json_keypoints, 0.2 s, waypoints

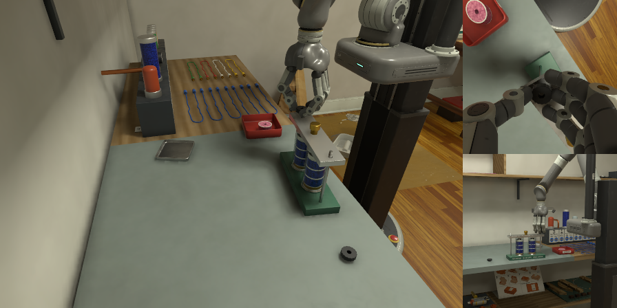R 413 206 192, 0 1 -100, -74 67 1, 25, tips 0 -22 175, 30 15 176, 0 26 178, -30 15 176. Base. Camera 781 907 548, -19 -81 -56, -97 23 -1
{"arm": {"points": [413.8, 204.9, 311.9, 430.2, 190.5, 191.7, 396.8, 220.7, 192.0], "thumb": [0.0, -22.4, 175.2], "index": [30.3, 14.7, 175.5], "middle": [0.0, 25.9, 177.8], "ring": [-30.3, 15.0, 175.5]}, "base": [0.0, 0.0, 0.000]}

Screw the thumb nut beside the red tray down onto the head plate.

{"arm": {"points": [412.1, 206.2, 311.7, 417.5, 192.4, 191.7, 406.1, 220.8, 191.8], "thumb": [0.0, -11.3, 171.2], "index": [30.3, 14.3, 175.4], "middle": [0.0, 12.5, 173.8], "ring": [-30.3, 14.6, 175.4]}, "base": [-0.1, 0.0, 0.000]}
